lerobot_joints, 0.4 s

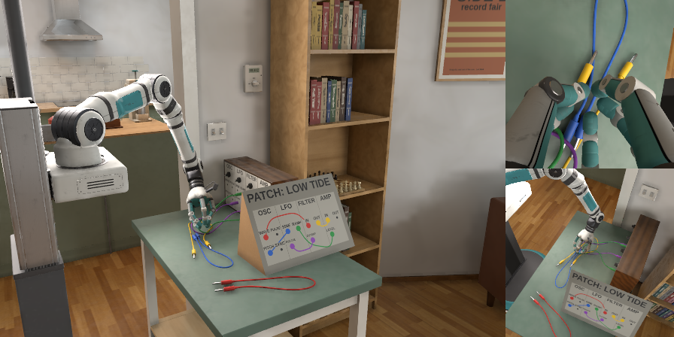R joints -33 69 84 147 -63 86, 502 142 77, -12 -66 -74, -89 40 -20, 22, tips 0 -14 146, 16 -5 147, 10 13 146, -15 22 147, -25 -9 147. Torso joints 796. Base. Camera -113 -1311 735, 48 83 -27, 86 -50 -1
{"j1.pos": -32.8, "j2.pos": 69.5, "j3.pos": 83.7, "j4.pos": 147.0, "j5.pos": -62.6, "j6.pos": 86.2, "grip.pos": 14, "thumb_x.pos": 0.0, "thumb_y.pos": -13.9, "thumb_z.pos": 146.3, "index_x.pos": 15.6, "index_y.pos": -5.1, "index_z.pos": 147.0, "middle_x.pos": 9.6, "middle_y.pos": 13.2, "middle_z.pos": 146.3, "ring_x.pos": -15.0, "ring_y.pos": 21.8, "ring_z.pos": 146.7, "little_x.pos": -25.1, "little_y.pos": -8.5, "little_z.pos": 146.8, "t1.pos": 795.5, "forward.pos": 0.0, "left.pos": 0.0, "turn_left.pos": 0.0}

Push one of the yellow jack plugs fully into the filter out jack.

{"j1.pos": -31.6, "j2.pos": 68.6, "j3.pos": 86.1, "j4.pos": 146.1, "j5.pos": -59.0, "j6.pos": 85.7, "grip.pos": 14, "thumb_x.pos": 0.0, "thumb_y.pos": -13.8, "thumb_z.pos": 146.3, "index_x.pos": 16.2, "index_y.pos": -4.9, "index_z.pos": 147.7, "middle_x.pos": 9.6, "middle_y.pos": 13.3, "middle_z.pos": 146.2, "ring_x.pos": -15.1, "ring_y.pos": 21.9, "ring_z.pos": 146.7, "little_x.pos": -24.5, "little_y.pos": -8.4, "little_z.pos": 146.7, "t1.pos": 795.5, "forward.pos": 0.0, "left.pos": 0.0, "turn_left.pos": 0.0}
